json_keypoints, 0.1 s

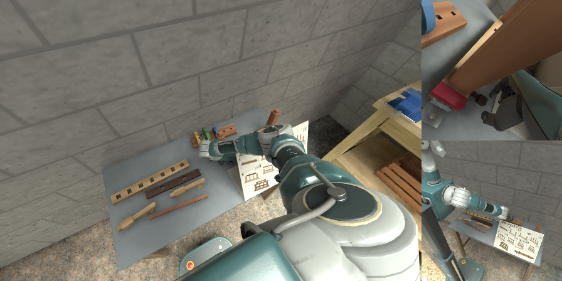R 451 -297 36, -12 0 -99, 0 -100 0, 17, tips 15 24 124, 15 70 125, 7 43 73, -10 41 66, -22 39 59. Base. Head -27 56. Camera 117 -37 866, 50 -25 -83, -45 -89 0
{"arm": {"points": [466.1, -296.5, 154.9, 451.5, -278.4, 35.8, 451.4, -315.2, 35.9], "thumb": [14.7, 24.3, 124.5], "index": [14.9, 69.5, 125.0], "middle": [6.7, 42.8, 73.1], "ring": [-9.7, 40.6, 65.6], "little": [-21.6, 39.4, 58.7]}, "base": [0.0, 0.0, 0.000], "head": [-0.470, 0.977]}

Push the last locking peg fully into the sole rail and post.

{"arm": {"points": [466.0, -289.4, 155.2, 444.4, -271.1, 37.2, 444.3, -307.9, 37.2], "thumb": [14.9, 24.7, 124.4], "index": [14.8, 69.2, 125.0], "middle": [6.6, 43.6, 74.5], "ring": [-9.7, 40.7, 65.9], "little": [-20.6, 39.4, 59.5]}, "base": [0.0, -0.1, 0.000]}
